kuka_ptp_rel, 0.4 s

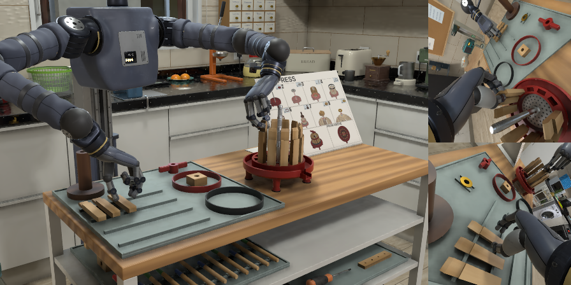R joints 52 78 -75 91 120 -47 -82, 470 -398 45, 13 -4 -99, 31 95 0, 30, tips 15 25 124, 24 69 125, 6 69 125, -10 41 66, -21 39 59. L joints 85 11 -87 54 110 -62 -76, 651 -28 180, 31 0 -95, 29 95 9, 3, tips 15 -39 124, 21 -57 122, 4 -57 120, -10 -40 66, -21 -39 59. Torso joints 811. Base. Camera 1328 -1183 499, -57 78 -27, 81 59 0

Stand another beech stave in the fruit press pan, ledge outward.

R: PTP_REL {A1 -0.92, A2 -0.80, A3 -0.19, A4 -0.65, A5 0.03, A6 0.98, A7 -0.65}
R: GRIP(29.6)
L: PTP_REL {A1 -0.93, A2 -0.12, A3 0.06, A4 -0.39, A5 -0.40, A6 0.50, A7 -0.58}
L: GRIP(0.0)
